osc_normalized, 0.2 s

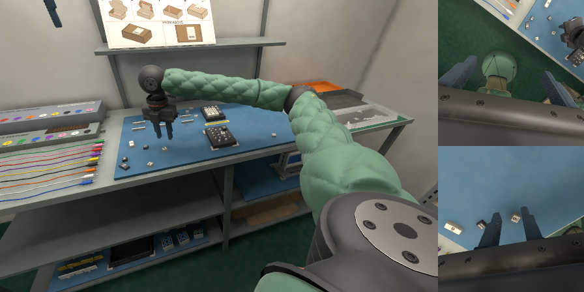R 713 -272 63, 0 0 -100, -77 -64 0, 34. L 641 -26 435, 0 0 -100, 0 -100 0, 110. Base. Camera 129 -58 454, 62 -51 -60, -64 -77 0

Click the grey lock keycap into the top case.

[0.108, 0.213, -0.054, 0.002, 0.007, 0.282, 0.38, 0.002, 0.000, -0.001, 0.000, 0.000, 0.000, -1.00, 0.000, 0.000, 0.000]
